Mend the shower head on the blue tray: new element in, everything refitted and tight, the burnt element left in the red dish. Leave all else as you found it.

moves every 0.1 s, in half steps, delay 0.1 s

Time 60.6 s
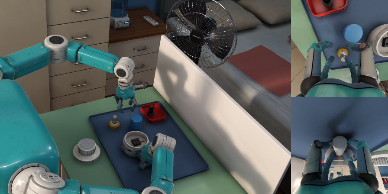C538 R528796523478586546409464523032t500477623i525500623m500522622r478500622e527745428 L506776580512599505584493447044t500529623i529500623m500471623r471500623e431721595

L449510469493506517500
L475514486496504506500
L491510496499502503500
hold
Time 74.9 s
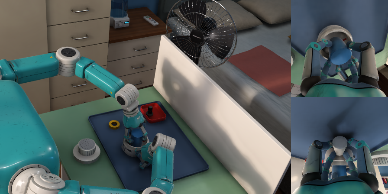C538 R528796523478586546410464523032t500477623i525500623m500522622r478500622e527745428 L521780542529596501564480575052t500532623i533500623m500467623r468500623e445725580

L480444496497490504500t500513500i513500500m500487500r486500500
L450460489493476508500
L420486482490462512500
L405500480489454514500
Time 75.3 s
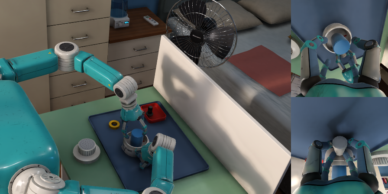C538 R528796523477586546410464523032t500477623i525500623m500522622r478500622e527745428 L515771541526597501557483581079t500546623i546500623m500454623r454500623e443720582

L403502479490450516500
L402504477490450516500
L404502478492452515500
L403502479493450517500
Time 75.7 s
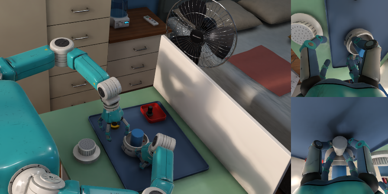C538 R528796523477586546410464523032t500477623i525500623m500522622r478500622e527745428 L494772537515599501526495596081t500547623i548500623m500453623r453500623e437720589

L407506479495452518500
L424522482498462514500
L447534488498472510500
L472534494498484505500
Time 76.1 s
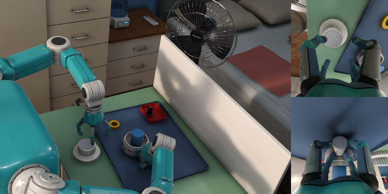C538 R528796523478586546410464523032t500477623i525500623m500522622r478500622e527745428 L474776532503600501491500600081t500547623i548500623m500453623r453500623e434723593

L489526496
L498514496
hold
L500498500
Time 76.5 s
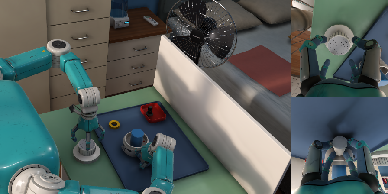C538 R528796523478586546410464523032t500477623i525500623m500522622r478500622e527745428 L471781532501600500487500599081t500547623i548500623m500453623r453500623e433725593

hold
hold
L496504497
L496514496
L496528496
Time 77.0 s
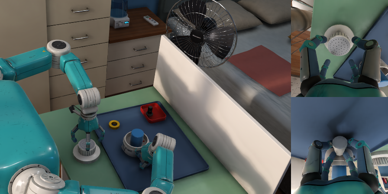C538 R528796523478586546410464523032t500477623i525500623m500522622r478500622e527745428 L471782531501600500487500599081t500547623i548500623m500453623r453500623e433726593

L499534498
L497528499
L497518499e499506498
L499508498
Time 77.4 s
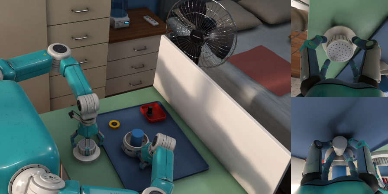C538 R528796523478586546410464523032t500477623i525500623m500522622r478500622e527745428 L471789531501600500487500599081t500547623i548500623m500453623r453500623e433730593

hold
hold
hold
L498498501t500495500i496500500m500505500r505500500
L498500501t500488500i488500500m500512500r512500500
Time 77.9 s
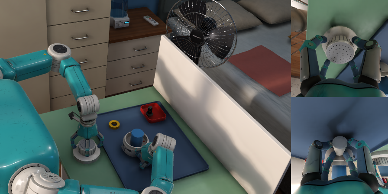C538 R528796523478586546410464523032t500477623i525500623m500522622r478500622e527745428 L471790531501600500487500599081t500547623i548500623m500453623r453500623e433730592

Lt500488500m500512500r512500500
Lt500499500i496500500m500504500r504500500
Lt500493499i489500498m500512498r511500498
L499496498t500481494i473500491m500528491r527500491
L500486500t500470489i460500482m500541482r540500482
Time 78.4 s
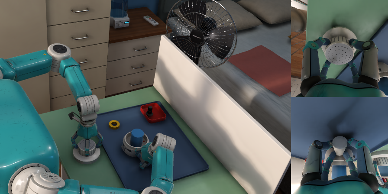C538 R528796523478586546410464523032t500477623i525500623m500522622r478500622e527745428 L471790531501600500487500599066t500539623i540500623m500460623r461500623e433730592

L500472500
L500452500i462500483
L499434498r538500483
L502420499
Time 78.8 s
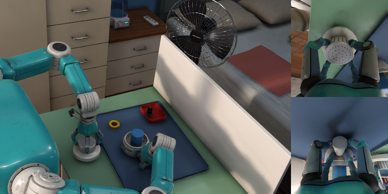C538 R528796523478586546409464523032t500477623i525500623m500522622r478500622e527745428 L471785531501600500487500599062t500537622i538500623m500462623r462500622e433727593

L508416503500498500500
L531428509500490500500
L561442514500480500500
L582462517500474500500
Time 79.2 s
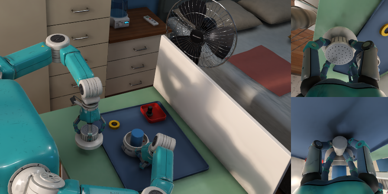C538 R528796523478586546409464523032t500477623i525500623m500522622r478500622e527745428 L474768532502600500484500599062t500537622i538500623m500462623r462500622e434717592

L593476521500470500500
L597484523500470500500
L598486523500470500500
L598486523502468499500
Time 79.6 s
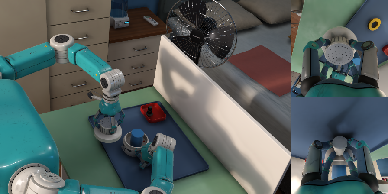C538 R528796523478586546409464523032t500477623i525500623m500522622r478500622e527744428 L493762536501600499463501593062t500537622i538500623m500462623r462500622e440714585

L597488523502468499500
L588498521502472499500
L578516517501476497500
L547544510501484497500
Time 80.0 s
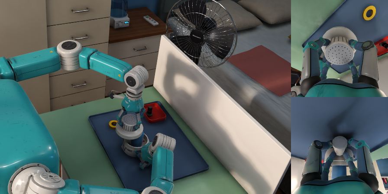C538 R528796523478586546409464523032t500477623i525500623m500522622r478500622e527744428 L514761541501600500443500582062t500537622i538500623m500462623r462500622e449713572

L516566505
L501558502
L497540499
L497520499
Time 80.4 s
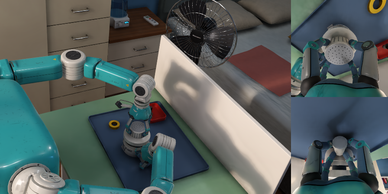C538 R528796523478586546409464523032t500477623i525500623m500522622r478500622e527744428 L521772543501600500438501578062t500537622i538500623m500462623r462500622e452720567

L497510499
hold
hold
L498498501t500473490i463500484m500539483r537500484
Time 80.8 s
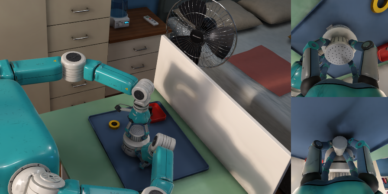C538 R528796523477586546409464523032t500477623i525500623m500522622r478500622e527745428 L521776543502600500438501578062t500537622i538500623m500462623r462500622e452721567

hold
L498498501500502500500
L498498501500518500500
L498498501500538500500
L498498501500568500500
L498498501500592500500
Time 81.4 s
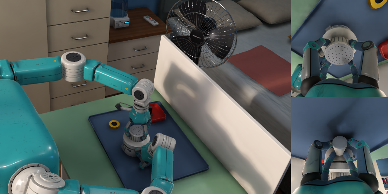C538 R528796523477586546409464523032t500477623i525500623m500522622r478500622e527745428 L521776543502600500455501589062t500537622i538500623m500462623r462500622e452721567

L497498499500604500500
L497498499500608500500
L497498499500608500500
L498498501500608500500
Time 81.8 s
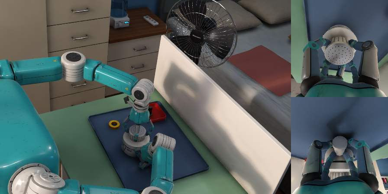C538 R528796524477586546409464523032t500477623i525500623m500522622r478500622e527745428 L521776543502600500519500598062t500537622i538500623m500462623r462500622e452721567

L498498501500608500500
L497498499500606500500
L497498499500606500500
L497498499500608500500
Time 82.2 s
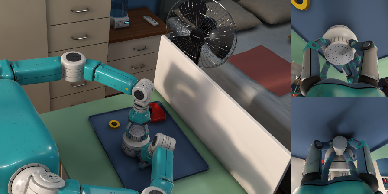C538 R528796524477586546409464523032t500477623i525500623m500522622r478500622e527745428 L521776543502600500584499555062t500537622i538500623m500462623r462500622e452721567

L498498501502608499500
L498498501502608499500
L498498501500606500500
L498498501500606500500
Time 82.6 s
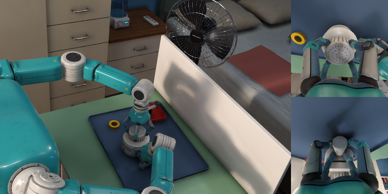C538 R528796524477586546409464523032t500477623i525500623m500522622r478500622e527745428 L521776543502600500598498478062t500537622i538500623m500462623r462500622e452721567

L498498501500606500500
L498498501502608499500
L498498501502606499500
L498498501500608500500
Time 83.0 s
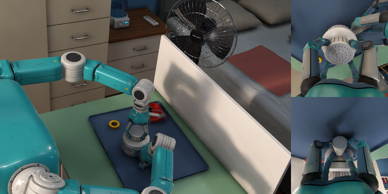C538 R528796524477586546409464523032t500477623i525500623m500522622r478500622e527745428 L521776543502600500545499411062t500537622i538500623m500462623r462500622e452721567

L498498501500608500500
L500498500500606500500
L500498500502606499500
L498498501502606499500
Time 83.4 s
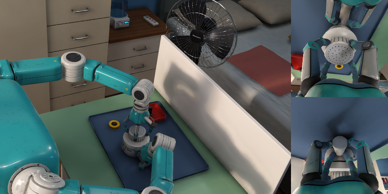C538 R528796524477586546409464523032t500477623i525500623m500522622r478500622e527745428 L521776543501600500477500403062t500537622i538500623m500462623r462500622e452722567

L498498501500608500500
L500498500500606500500
L500498500500608500500
L500498500500606500500
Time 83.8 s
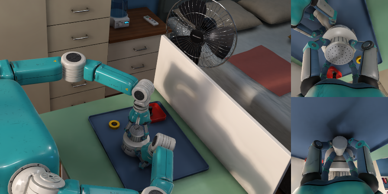C538 R528796524477586546410464523032t500477623i525500623m500522622r478500622e527745428 L521776543501600500410501457062t500537622i538500623m500462623r462500622e452721567

L500498500500590500500
L499498498500568500500
L497498499500540500500
hold
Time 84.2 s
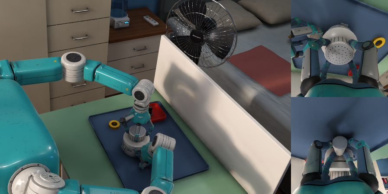C538 R528796524477586546410464523032t500477623i525500623m500522622r478500622e527745428 L521776543501600500401501511062t500537622i538500623m500462623r462500622e452722567

hold
hold
L500498500500498500500t500486496i480500494m500521494r520500494
L500498500500496500500t500500499i499500500m500501500r501500500
L498498501500496500500t500501500i501500500m500499500r499500500
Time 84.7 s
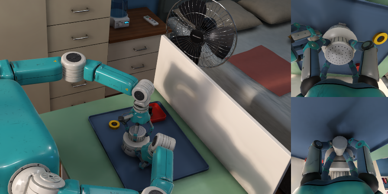C538 R528796524477586546409464523032t500477623i525500623m500522622r478500622e527745428 L521776543501600500401501517062t500537622i538500623m500462623r462500622e452721567

L498498501500492500500t500502500i502500500m500498500r498500500
L497498499500472500500t500503500i503500500m500497500r497500500
L499498498500446500500t500507500i507500500m500493500r493500500
L500498500500422500500i507500500m500493500r493500500
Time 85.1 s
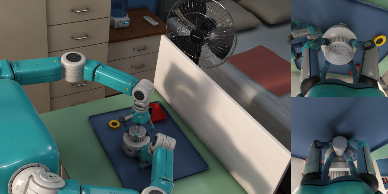C538 R528796524477586546409464523032t500477623i525500623m500522622r478500622e527745428 L521776543501600500400501507069t500540622i541500623m500458623r460500623e452721567

L499496498499404498500i505500500
L499496498499396498500i502500500m500498500
L499496498500394500500e498508501
L500496500500394500500
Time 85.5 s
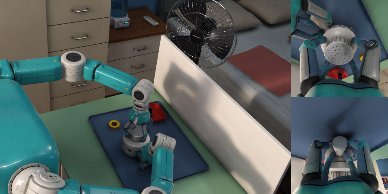C538 R528796523477586546409464523032t500477623i525500623m500522622r478500622e527745428 L521776543502600500417501444081t500546622i547500623m500452623r453500623e452721567

L498498501500396500500t500501500
L498496501500396500500t500501500
L499498498500394500500t500501500
L499496498500394500500t500500501
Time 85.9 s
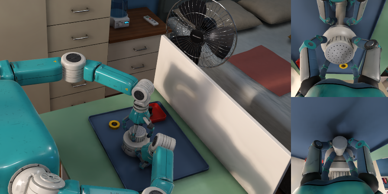C538 R528796523477586546409464523032t500477623i525500623m500522622r478500622e527745428 L521776543502600500481500402081t500547622i547500623m500452623r453500623e452722567

L499496498500394500500
L497496499500394500500
L497498499500394500500
L500496500500394500500
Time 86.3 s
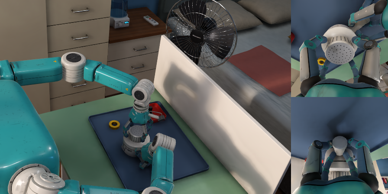C538 R528796523478586546409464523032t500477623i525500623m500522622r478500622e527745428 L521776543501600500556499417082t500547623i547500623m500452623r453500623e452722567

L500496500500396500500
L499496498500394500500
L497498499500396500500
L498498501500412500500
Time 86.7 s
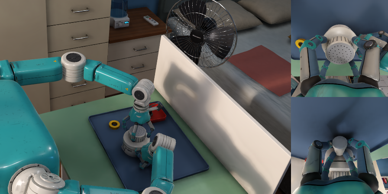C538 R528796523478586546410464523032t500477623i525500623m500522622r478500622e527745428 L521776543501600500598499481081t500547623i547500623m500452623r453500623e452722567

L500498500500432500500
L499496498500460500500
hold
hold
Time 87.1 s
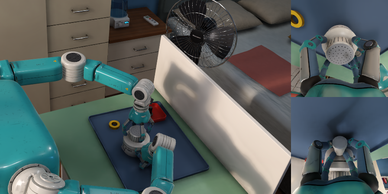C538 R528796523478586546410464523032t500477623i525500623m500522622r478500622e527745428 L521776543502600500595499531081t500547623i547500623m500452623r453500623e452721567

hold
L500498496t500492499i491500500m500509500r509500500
L501498493t500488499i488500500m500512500r512500500
Lt500488500i488500500m500512500r512500500
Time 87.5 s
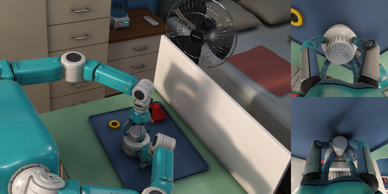C538 R528796523478586546410464523032t500477623i525500623m500522622r478500622e527745428 L521776542501600500595499532074t500543623i544500623m500456623r456500623e452721567

Lt500498500i495500500m500504500r504500500
Lt500488497i480500495m500518496r517500496
L498498496500504500500t500476492i465500487m500533488r532500488
L498498496500522500500t500471489i459500481m500538482r537500483
L498496496500546500500i460500482m500537483
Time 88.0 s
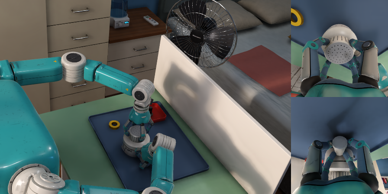C538 R528796523477586546409464523032t500477623i525500623m500522622r478500622e527745428 L521776542502600500595499531063t500539623i540500623m500462623r463500623e452721566

L499496498500576500500t500473490
L499496498500598500500r535500484
L499496498500608500500
L499496498500610500500
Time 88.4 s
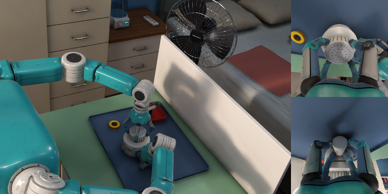C538 R529796523478586546409464523032t500477623i525500623m500522622r478500622e527745428 L521776542501600500598499480062t500538623i540500623m500462623r464500622e452722566

L498496496500608500500
L498496496500608500500
L499496498500610500500
L499496498499610498500
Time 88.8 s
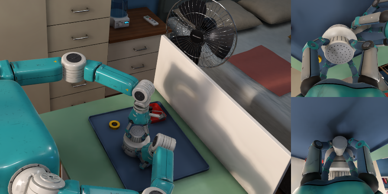C538 R529796523478586546409464523032t500477623i525500623m500522622r478500622e527745428 L521776542501600500545500411062t500538622i539500623m500462623r464500622e452722566

L498496496499608498500
L498496496500608500500
L500496496500608500500
L500496496500610500500
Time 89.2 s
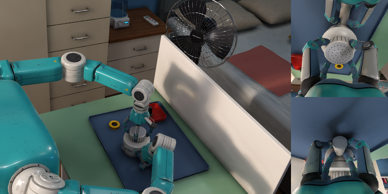C538 R529796523478586546409464523032t500477623i525500623m500522622r478500622e527745427 L521776542501600500467501406062t500538622i539500623m500462623r464500622e452722567

L498496496500610500500m501537484
L498496496500610500500m501537484
L498496496498610501500m501537484
L498496496498606501500m501537484
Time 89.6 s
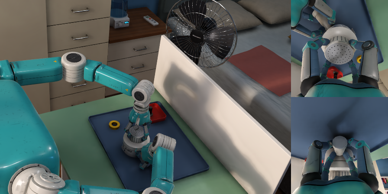C538 R529796523477586546409464522032t500477623i525500623m500522622r478500622e527745427 L521776542502600501413502450062t500538622i539500623m500462623r463500622e452722567

L497496495500590500500i461501483m502537484r536501484
L497496495500570500500i461501483m502537484r536501484
L498496496498540501500i461501483m502537484r536501484
L498496496498514501500i461501483m502537484r536501484
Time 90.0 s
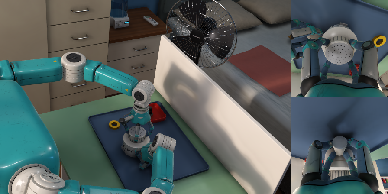C538 R528796523477586546409464522032t500477623i525500623m500522622r478500622e527745427 L521776542502600501401502515062t500538623i539500623m500462623r463500622e452722567

Li461501483m502537484r536501484
L497496495i461501483m502537484r536501484
Lt500479494i469501489m502529490r528501490
L497496495500498500500t500493499i489500498m501511498r510500498
L498496496500494500500t500501500i501500500m500499500r499500500
